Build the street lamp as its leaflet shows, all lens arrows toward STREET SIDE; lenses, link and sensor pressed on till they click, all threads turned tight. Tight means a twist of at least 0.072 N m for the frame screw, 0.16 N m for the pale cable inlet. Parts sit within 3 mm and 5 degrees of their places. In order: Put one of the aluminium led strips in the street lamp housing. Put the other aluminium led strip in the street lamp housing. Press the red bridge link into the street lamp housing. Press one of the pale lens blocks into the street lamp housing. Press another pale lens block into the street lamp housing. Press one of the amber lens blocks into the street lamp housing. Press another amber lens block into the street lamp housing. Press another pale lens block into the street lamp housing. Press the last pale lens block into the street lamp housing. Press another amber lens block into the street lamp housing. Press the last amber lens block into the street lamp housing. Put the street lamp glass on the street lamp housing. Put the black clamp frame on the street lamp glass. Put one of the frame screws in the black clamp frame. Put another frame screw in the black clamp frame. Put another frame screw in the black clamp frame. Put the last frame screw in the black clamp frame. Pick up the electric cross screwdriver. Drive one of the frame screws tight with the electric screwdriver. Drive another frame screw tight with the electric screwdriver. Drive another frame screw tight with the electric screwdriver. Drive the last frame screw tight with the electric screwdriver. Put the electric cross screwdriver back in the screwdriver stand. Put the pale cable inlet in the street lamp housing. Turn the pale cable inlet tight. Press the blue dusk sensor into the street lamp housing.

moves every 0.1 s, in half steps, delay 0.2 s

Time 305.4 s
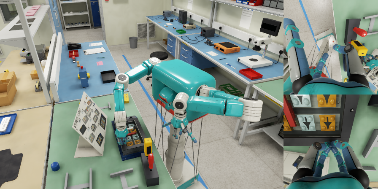C532 R462745497500600500453500412004t500493623i508500623m500510623r491500623e460669566 L542689452500600500437500422022t500518623i595500610m500482624r404500608e611633430

R502498501i490502495m498485491r514502492
R502502501i491502495m498485491r514502492
R502508501500502500500i491502495m498485491r514502492
R502510501t499507495i491502495m498485491r514502492
R502508501i491502495m498485491r514502492
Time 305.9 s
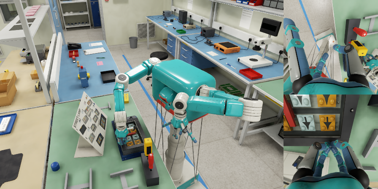C532 R462745497500600500453500412004t500493623i508500623m500510623r491500623e460669566 L542689452500600500437500422022t500518623i595500610m500482624r404500608e611633430

Rt499507496i491502495m498485491r514502492
R502496501t499507496i491502495m498485491r514502492 B500500500
Rt499507496i491502495m498485491r514502492
Rt499507496i491502495m498485491r514502492
Rt499507496i491502495m498485491r514502492
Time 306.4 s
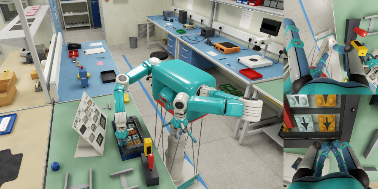C532 R462747497500600500452500412004t500493623i508500623m500510623r491500623e461671565 L542689452500600500437500422022t500518623i595500610m500482624r404500608e611633430

Rt499507496i491502495m498485491r514502492
Rt499507496i491502495m498485491r514502492
Rt500505498i493502497m498489495r510502495
Rt500501499i498501499m500497498r503501498
Rt500499500i501500500m500501500r499500500
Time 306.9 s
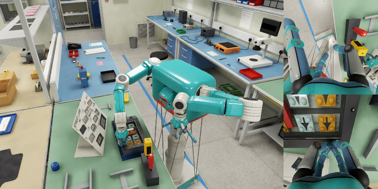C532 R462747497500600500452500412004t500493623i508500623m500510623r491500623e461670565 L542689452500600500437500422022t500518623i595500610m500482624r404500608e611633430

R501498503t500498500i502500500m500502500r498500500
Rt500497500i503500500m500503500r497500500
Rt500495500i505500500m500504500r496500500
R502498501t500493500i508500500m500508500r494500500
Rt500494500m500508500
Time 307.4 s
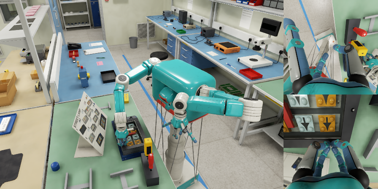C532 R462747497500600500452500412009t500490623i510500623m500512623r489500623e461670565 L542689452500600500437500422022t500518623i595500610m500482624r404500608e611633430

Ri504500500m500505500r496500500
Rt500497500m500502500
hold
hold
hold
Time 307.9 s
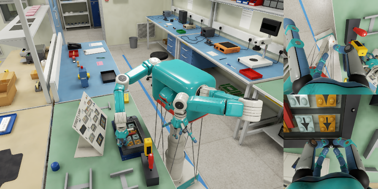C532 R462747497500600500452500412023t500483623i517500623m500520623r483500623e461670565 L542689452500600500437500422022t500518623i595500610m500482624r404500608e611633430

R502490501
R502482501t500501499i498500499m500498499r502500499
R500474500t500505498i493500497m500492497r508500497
R500470504500502500500t500508496i488500494m500488494r513500494
R498470522500512500500t500498501i501500501m500501501r499500501
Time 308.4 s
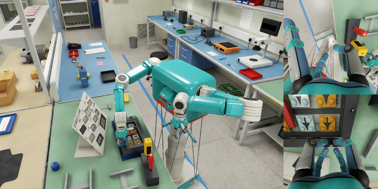C532 R462745497500600500452500412024t500482623i517500623m500519623r483500623e460669566 L542689452500600500437500422022t500518623i595500610m500482624r404500608e611633430

R494472548500526500500t500501500i498500499m500498499r502500499
R491484581500544500500t500497503i506500504m500504504r493500504
R488496605500558500500t500501500i498500500m500498500r502500500
R488502617500564500500t500506497i491500496m500491496r510500496
R487502618500566500500t500499501i503500501m500501501r498500501
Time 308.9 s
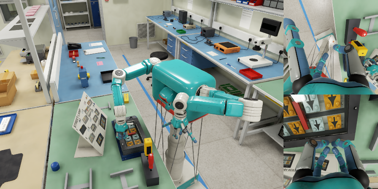C532 R460739506499600500436500423015t500485622i512500621m500514621r488500621e453663575 L542689452500600500437500422022t500518623i595500610m500482624r404500608e611633430

R487502618501566498500r495500502
R487502618501568498500
R485500617500568500500i504500502
R484500619500566500500e489480606
R485502617500566500500e498482604
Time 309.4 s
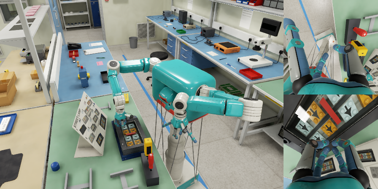C532 R456740537500600500404500473016t500485623i514500622m500514622r486500623e442657602 L542689452500600500437500422022t500518623i595500610m500482624r404500608e611633430

R485500617500566500500
R485500617501566498500
R482502618501566498500
R482502618500566500500
R482502618500566500500
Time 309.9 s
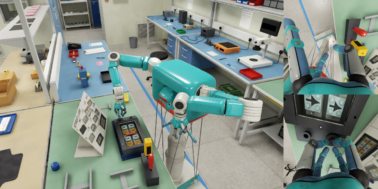C532 R452741569500600500406500533018t500484623i516500623m500515623r485500623e442653632 L542689452500600500437500422022t500518623i595500610m500482624r404500608e611633430

R485502617502566501500e550480603
R487500618502566501500
R489500618500566500500
R491502619500566500500
R500502619500566500500
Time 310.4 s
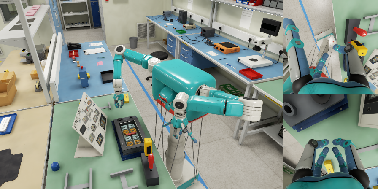C532 R447742600500600500443500582018t500484623i516500623m500515623r485500623e454649661 L542689452500600500437500422022t500518623i595500610m500482624r404500608e611633429

R507502619500566500500
R520500617500566500500
R528500615502566501500
R538502610502564501500
R540504599500558500500e577480531
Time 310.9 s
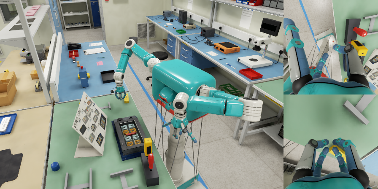C532 R448743632500600500501500600018t500484623i516500623m500515623r485500623e476644681 L542689452500600500437500422022t500518623i595500610m500482624r404500608e611633429

R532514571500542500500e548490517
R517524541500526500500
R507518519501512498500
R501506505
hold
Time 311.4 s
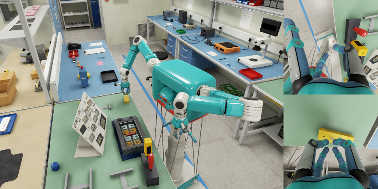C532 R456747653499600500545500589018t500484623i516500623m500515623r485500623e491640687 L542689452500600500437500422022t500518623i595500610m500482624r404500608e611633429

hold
hold
hold
R498498499
R498498499
